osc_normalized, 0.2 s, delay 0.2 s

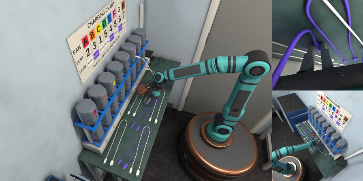R 638 226 798, 21 52 -83, -93 37 0, 14. Camera 308 947 1833, 33 -57 -75, -87 -50 0

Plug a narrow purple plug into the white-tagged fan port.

[-0.002, -0.002, 0.079, 0.000, 0.000, 0.000, 1.00]
